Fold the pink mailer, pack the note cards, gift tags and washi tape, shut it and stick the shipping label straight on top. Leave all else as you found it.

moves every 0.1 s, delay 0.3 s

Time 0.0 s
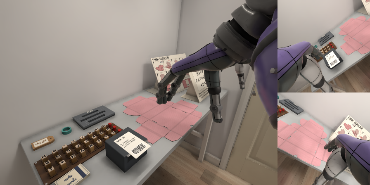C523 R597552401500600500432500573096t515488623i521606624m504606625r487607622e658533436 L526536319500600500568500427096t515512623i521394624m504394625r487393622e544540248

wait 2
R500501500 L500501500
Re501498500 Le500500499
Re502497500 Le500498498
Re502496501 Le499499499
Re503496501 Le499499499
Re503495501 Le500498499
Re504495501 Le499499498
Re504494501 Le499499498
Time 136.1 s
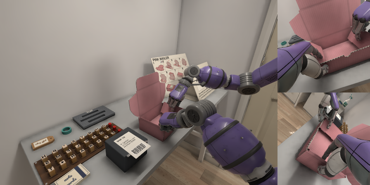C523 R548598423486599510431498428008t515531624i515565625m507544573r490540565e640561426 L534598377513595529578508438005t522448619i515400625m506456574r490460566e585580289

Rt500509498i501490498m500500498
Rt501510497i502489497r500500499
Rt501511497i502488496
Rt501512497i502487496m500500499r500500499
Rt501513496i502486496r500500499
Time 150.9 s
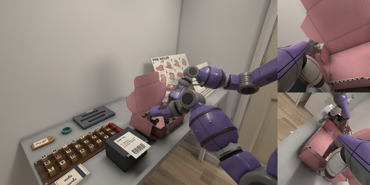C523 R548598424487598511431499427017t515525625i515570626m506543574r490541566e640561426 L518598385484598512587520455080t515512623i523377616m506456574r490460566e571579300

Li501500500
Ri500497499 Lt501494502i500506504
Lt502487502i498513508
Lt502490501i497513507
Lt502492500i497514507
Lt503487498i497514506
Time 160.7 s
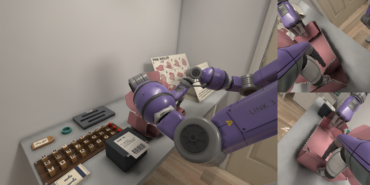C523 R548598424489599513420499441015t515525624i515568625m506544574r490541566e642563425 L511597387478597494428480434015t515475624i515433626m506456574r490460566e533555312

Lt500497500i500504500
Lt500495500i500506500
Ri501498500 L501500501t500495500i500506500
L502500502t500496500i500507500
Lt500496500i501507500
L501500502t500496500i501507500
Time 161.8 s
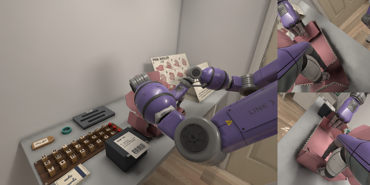C523 R548598424489599513420499441015t515526625i515568626m506544574r490541566e642563425 L512597388478597494428480434000t515466624i517447626m506457574r490460566e533555313

L501500501t504472486i506528484m500500497r500500497
Lt506462478i509537474
Ri500498499 Li508535475m500500497r500500497
Lt505462479i508535476m500500497r500500497
L499501501499500500500m500500497
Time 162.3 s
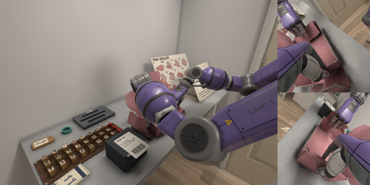C523 R548598424489599513420498441015t515526625i515568626m506544574r490541566e642563425 L512597389478597494428480434000t515463624i517450625m506456572r490460564e533555313

L499503502498500499500m500500497r500500497
L498503503497500498500
L498503502497500498500m500500497r500499497
Ri500497499 L498504502498500499500
L498504502498500498500m500500497r500499498
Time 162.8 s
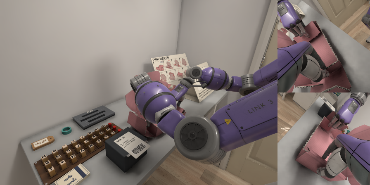C523 R548598424489599513420499441015t515526625i515568625m506544574r490541566e642563425 L512598389480598492427480434000t515462624i517451624m506456568r490460560e533555315

L498504502497500498500
L498504502m500499498r500499498
Ri500498500 L499503501499500499500
hold
hold
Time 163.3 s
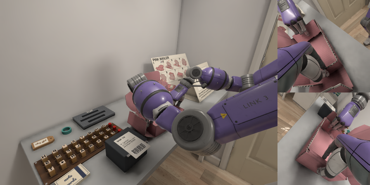C523 R548598424489599513420499441015t515526625i515568625m506544574r490541566e642563425 L511599391483598488427479435000t515462624i517451624m506456564r490458557e533553319

Rt501502499i500497500
Rt501509498i501493499
R500501501t502523493i503478493m500500498r500500498
R500501502499500502500t504536485i506466484m500500497r500500497
R500501502498500503500t504540482i507462481m500500497
R499501502498499502500m500500497r500500497
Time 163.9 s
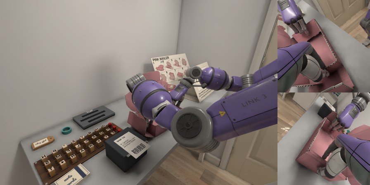C523 R548598424489599513420499441012t515528624i515566625m506544574r490541566e642563425 L511600391484598488427480435000t515462624i517451624m506455563r490458556e533553320

R499501502498499502500t504538482m500500497r500500497
R500502502498499502500m500500497
R500503501498499502500m500500497r500500497
R500503502498499502500
R500503502498500502500m500500497r500501497
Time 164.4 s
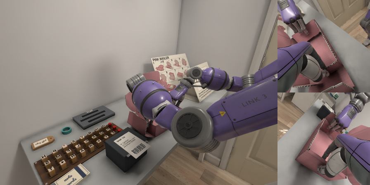C523 R548598425484598510420493440008t516531624i516564625m507544569r490541561e644563424 L511600391484598488427480435000t515462624i517451624m506455563r490458556e533553320

R499503502499500502500
R499504502499499502500m500500497r500501498
R499504502498499502500
R499504502
Rt504535483i506463481m500501499r500501499
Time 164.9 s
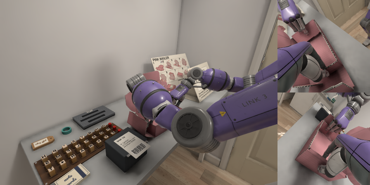C523 R548598425479598506422487439007t516532623i516564625m507544565r490542557e645564424 L511600391484598488427480435000t515462624i517451624m506455563r490458556e533553320

hold
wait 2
R500507501t503528488i505470486
R500511502501500499500t502522492i503476490
R500514502501500498500t502518494i503480493
R500517502t502516495i503482494
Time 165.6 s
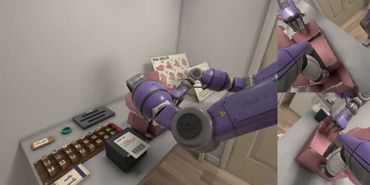C523 R548598425478597505422485439008t515532623i515565625m507545563r490543556e646564424 L511599390484598488427480435000t515462624i517451624m506455563r490458556e533553320

R500520503501501497500t502513496i503484495
R501523502t501511497i502485496
R501522503501500497500t501510498i502486497 Lt506462478i508534477m500499499r499499500
Rt501510498i501488498
R502520503
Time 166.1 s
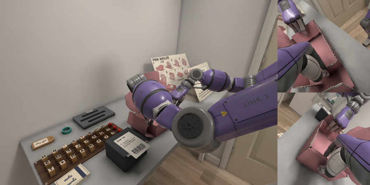C523 R547600425478597506422486439009t515531623i515566624m507545563r490543556e645564424 L511599390484598488427480435000t515462624i517451624m506455563r490458556e533553320

Rt502510498i502488498
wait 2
Rt502519494i503479494m500500501r500500501
Rt504532486i506467486
Rt505537482i507462482
hold
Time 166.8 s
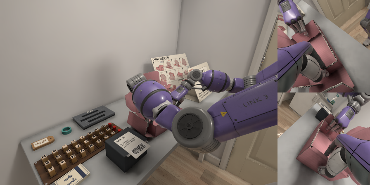C523 R547600425478597506422486439010t514531623i515567624m507545563r490543556e645564424 L511599390484598488427480435000t515462624i517451624m506454563r489457556e533553320

Rm500500499r500500499
hold
R501518502503501495500
R500517502505501493500
R500517502505501491500
R500517503505501491500
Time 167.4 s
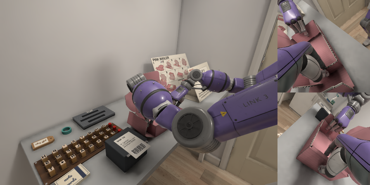C523 R547600426479597507422487439009t515532623i516567624m507545563r490543556e645564424 L511599390484598488427480435000t515462624i517451624m506454563r489457556e533553320

R500517503505501491500
R500517503506501491500
R500517504506501491500
R500517504506501491500
R500517505506501491500
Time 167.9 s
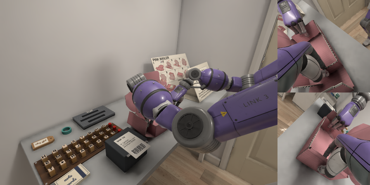C523 R547600425488598514420499439010t516530624i516565623m507545563r490543556e641563424 L511599390484598488427480435000t515462624i517451624m506454563r489457556e533553320

R501517505506501491500
R501517506505501493500t504541480i506466485
R502517506
hold
hold
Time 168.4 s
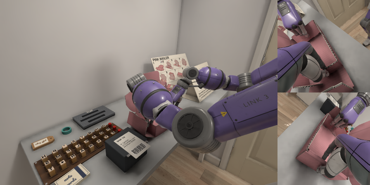C523 R546600425496598519420508440012t516527625i516562622m507545563r490543556e637561425 L511599390484598488427480435000t515462624i517451624m506454563r489457556e533553320

hold
R503514506502501497500t504539483i506470488m500500501r500500501 L499502500t503479492i504519491
R503511506501500498500t502525492i503483496m500499505r500499504 L499502499500500501500t500501500i500501500
R502508505500500499500t500507499i500499502m500499506r500500507 L499501498i500499500
R502506505500500500500t499500500i499505503m500499509r500498509 L499500497501499501500t500501500i500499500
R502503504500500500500i499505502 L499500497501499501500t501501499i500498499
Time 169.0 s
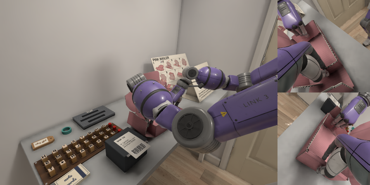C523 R546600425494598517421506439012t516527625i516562623m507545564r490543557e638561425 L511599390483598488427480435000t515463624i517450625m506454563r489457556e533553319

R501500501499500501500t499500499i499504501m499500505 L499499498501499501500t500501499i500498499
R501497500498500502500 L499499498501499501500t500508500i499488500m500502503r500502504
R501495499498499503500t499501499 L500499498t500514500i498480500m500501503r501503506
Ri500499500m500500501 Lt500510501i498485501m500500506r501503507
R500499499499500500500i501497500 Lt500504501m500500504r500501506
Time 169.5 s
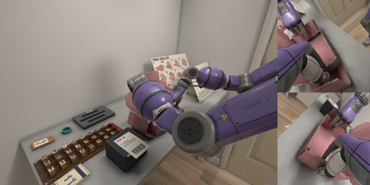C523 R546599426490598514421501439016t515525624i515570626m506543573r490541566e640562425 L511598389482598489428479433002t515467624i517446624m506455563r489457556e533554316

Ri501496499 Lm500503505r500500504
Rt501507499i501490498m500500499r500500499 Lm500502504
R500501500t502513497i502486496m500500497r500500497 Lt500499500m500500505r500500501
Rt502519495i502481495 Lr500500501
Ri502483495m500500497r500500497 Lt500501499i500499500m500499502
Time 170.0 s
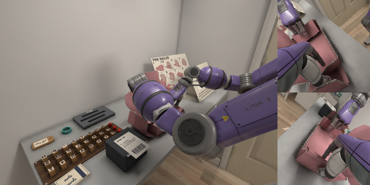C523 R546598425489599513421499438017t514525624i515570626m506543574r490541566e640562425 L511598388482598490428479433018t515476625i515430625m506457570r490460565e533554316

Rt501516496i502485496m500500497r500500497 L500494499501500501500t500506499i500494500
Rt501514497i502488497m500500497 L501486498502500502500t500512500i500489500m500500501
Rt501511497i502490497m500500497r500500497 L501481497503500502500t500516500i500485500
Rt501508498i501493498m500500497r500501497 L501481497502500502500t500518500i500483500
Rt500505499i500495499m500500497 L501486499502494501500t500519500i500482500
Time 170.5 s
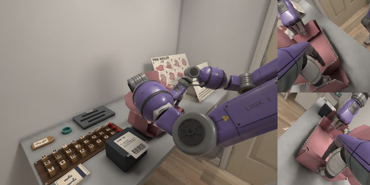C523 R546598425489599513421499438012t515527624i515566625m506543570r490541561e640562425 L511596388480598491429479433022t515479624i515427625m507457574r490460566e532554314

Rt500504499i500496499r500501498 L501495502502487498500t500519499i500483499
Rm500501499 L501500503502483497500t500516498i500486498
Ri501496499r500501500 L501500504502481497500t500512497
Rm500501501r500500501 L501500503502481497500t500508497
Rt501508498i501493498 L501500503502482497500t500504499
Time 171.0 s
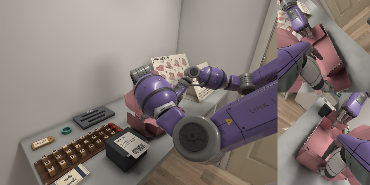C523 R546598425489599513421499438014t515526624i515567625m506543565r490542558e640562425 L511589388481598492438482424063t515506624i515400625m507457574r490460566e533555311

Rt501511498i501490498m500500499r500500499 L501500504502482497500t500499501
Rt501514497i501487497m500500498 L502501503502482497500
Rt501516496i502485497r500501498 L501500503502482497500t500497501
Rt501513497i502487497m500501498 L501500503502482497500
Rt501508498i502492498 L501500503503482498500
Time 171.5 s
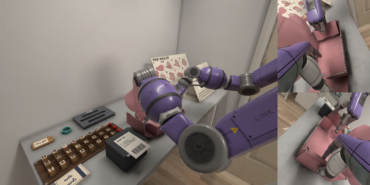C523 R546598425489599513421499438013t515527624i515567625m506544565r490542557e640562425 L513589390491599491471488405074t515514622i515394624m507457574r490460566e536559309

Rt501505499i501495499 L501501502502482499500
Rt500503499i500497499m500500501 L501500501502482499500
Rt500502499i500498499m500499502r500499502 L500500500502482500500
Rm500499504r500499503 L500501498502481500500
Ri500498500m500499504r500499504 L500500498502481501500
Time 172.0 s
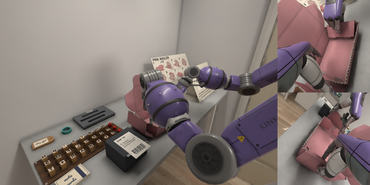C523 R546598425489599513421499438014t515527624i515567625m506545563r490543556e640562425 L513589392498600493505493400072t515512623i515394624m507457574r490460566e540563307

Rt500506499i500495500r500499503 L500500499502482501500
Rt501512497i501489498r500500501 L500500499502482501500
Rt501516496i502485496m500500499r500500498 L500500499502482500500
Rt501511497i502490497m500500497 L500501498502482500500
Rt500508498i501492498r500501497 L500501499501482501500
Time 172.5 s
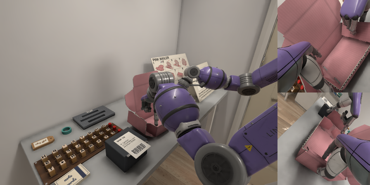C523 R547598425489599513421499438013t515527624i515567626m506544567r490541560e640562425 L513589391499600497540497408072t515512623i515394624m507457574r490460566e546567305

Rt500506499i501495499m500501498 L500500499501481501500
Rt500504499i500496499m500501500r500501500 L500500499502482501500
Rt500503500i500497500m500500502r500500501 L500500498502482501500
Ri500497500m500499503r500499503 L500501499501487500500
Rt500502500i500498500m500499504 L500500500
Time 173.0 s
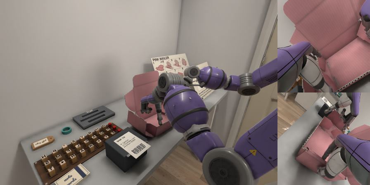C523 R546598425489599513421499438013t515527624i515567625m507544564r490543557e640562425 L513589390499600500569501428072t515512623i515394624m507457574r490460566e552571308

Rr500499503
Rm500500503r500499503
Rt500501499m500500503r500499503 Lt500499501i504498500
Lt500506498i508491497
Rt500501500m500500502r500500502
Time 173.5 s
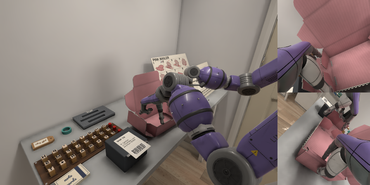C523 R546598425489599513421499438014t515526625i515568626m507543568r490541561e640562425 L513589390499600501577501436072t515512623i515394624m507457574r490460566e554572309

Li504492496
Rm500501502 Li502491495
Li501490494
hold
Ri500498500
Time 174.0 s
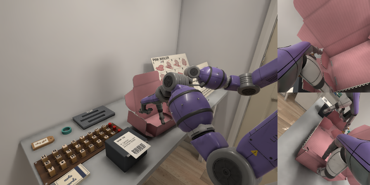C523 R546598425489599513421499438014t515526625i515567626m507543572r490541564e640562425 L513589390499600501577501436083t515518621i523384619m507457574r490460566e554572309

hold
hold
hold
L499504499501500502500
L499508497502500503500
L499510496503499503500
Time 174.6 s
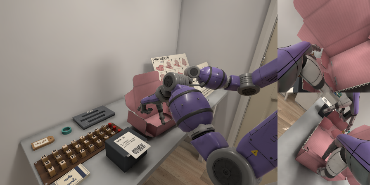C523 R546598425489599513421499438015t515526625i515567626m507544573r490541564e640562425 L513589390499600501577502436087t515518621i523376615m507457574r490460566e554572309

L499509497503499503500
L498509498503499503500
L498509499503499503500
L499507500
L499504502
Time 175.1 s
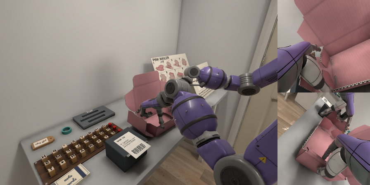C523 R546598425489599513421499438015t515526625i515568626m507544573r490541564e640562425 L512594389493600507578510438087t515518621i523376615m507457574r490460566e558574304

hold
L499501501
L499501501
hold
hold
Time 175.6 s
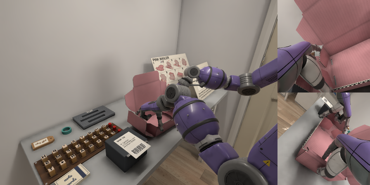C523 R546598425489599513421499438015t515526625i515568626m507544573r490541564e640562425 L511596389492599507578511438088t515519620i523376615m507457574r490460566e559575303

hold
Lt500499500i499505503
hold
Lt500498500i499505503
Lt500497501i499505503
hold
Lt500497502i498505503
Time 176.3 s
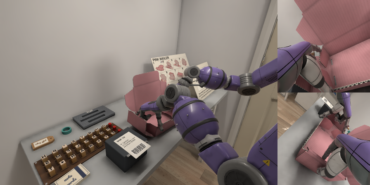C523 R547598425489599513421499438015t515526625i515568626m507544573r490541564e640562425 L511596389492599507578511438087t514520619i523379617m507457574r490460566e559575303

Li498505503
hold
Li499506503
hold
hold
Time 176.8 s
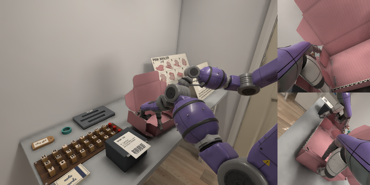C523 R547598425489599513421499438015t515526625i515567626m507544573r490541564e640562425 L511595390491599508577512438084t514518621i521382618m507457574r490460566e559575303

L501503499
L501505499
L501506499
L501506499
L501506499
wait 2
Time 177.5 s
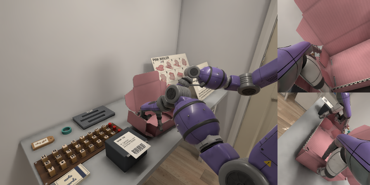C523 R547598425489599513421499438015t515526625i515568626m507544573r490541564e640562425 L511596390491599509577513438084t514518621i521381618m507457574r490460566e559575303

Li500508504
Li500510505
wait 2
Li499505503
Li498505502
Lt501499500i498504502
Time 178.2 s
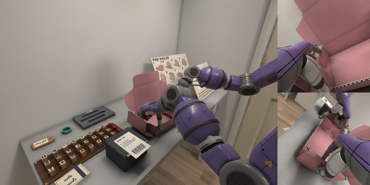C523 R547598425489599513421499438015t515526625i515567626m507544573r490541564e640562425 L512596390491599509577513438082t514518621i523384620m507457574r490460566e559575303

hold
hold
hold
Lt501498501
hold
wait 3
